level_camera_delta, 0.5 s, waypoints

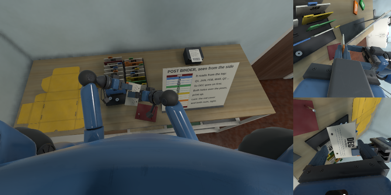R -49 664 307, -65 67 37, -75 -64 -17, 94. L -96 645 350, 71 68 18, 68 -61 -41, 7. Base. Head 0 66. Camera 845, 0 91 41, 100 0 0

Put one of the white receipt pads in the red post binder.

R493505504501500502500 L502503497496498494494 B500500500
